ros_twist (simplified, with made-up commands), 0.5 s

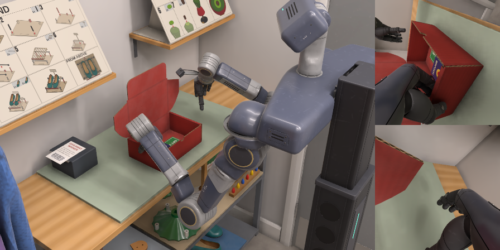R 570 -247 106, 0 0 -100, 70 -71 0, 93, tips 15 -8 124, 21 101 125, 4 101 125, -13 101 122, -28 101 104. L 553 106 72, 58 0 -81, 9 99 7, 5, tips 15 -35 124, 21 -56 126, 4 -55 125, -12 -52 122, -27 -51 109. Base. Camera -407 1090 1033, 52 -67 -53, -79 -61 0

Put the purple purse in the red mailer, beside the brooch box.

right_twist: {linear: {x: 0.000, y: 0.000, z: 0.000}, angular: {x: 0.00, y: 0.00, z: 0.00}}
right_gripper: {position: 0.093}
right_thumb: {thumb_x: 0.000, thumb_y: 0.000, thumb_z: 0.000}
right_index: {index_x: 0.000, index_y: 0.000, index_z: 0.000}
right_middle: {middle_x: 0.000, middle_y: 0.000, middle_z: 0.000}
right_ring: {ring_x: 0.000, ring_y: 0.000, ring_z: 0.000}
right_little: {little_x: 0.000, little_y: 0.000, little_z: 0.000}
left_twist: {linear: {x: -0.012, y: 0.150, z: 0.001}, angular: {x: 0.00, y: 0.00, z: 0.00}}
left_gripper: {position: 0.000}
left_thumb: {thumb_x: 0.000, thumb_y: 0.000, thumb_z: 0.000}
left_index: {index_x: 0.000, index_y: 0.000, index_z: 0.000}
left_middle: {middle_x: 0.000, middle_y: 0.000, middle_z: 0.000}
left_ring: {ring_x: -0.001, ring_y: 0.001, ring_z: -0.002}
left_little: {little_x: 0.000, little_y: 0.000, little_z: 0.000}
cmd_vel: {linear: {x: 0.000, y: 0.000}, angular: {z: 0.000}}
